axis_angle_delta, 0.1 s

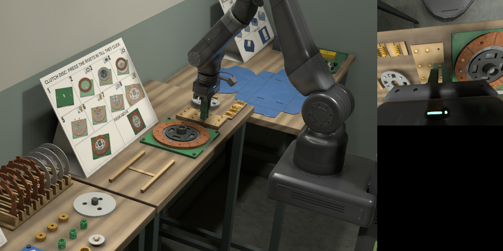R 474 -122 38, 0 0 -100, 2 100 0, 8. Base. Camera -200 1625 939, 34 -82 -45, -91 -42 7

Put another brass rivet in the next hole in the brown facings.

position: 1.2 1.4 1.6; rotation: 0.08 0.97 0.25 0.1; gripper: 0.0
base: 0.0 0.0 0.0
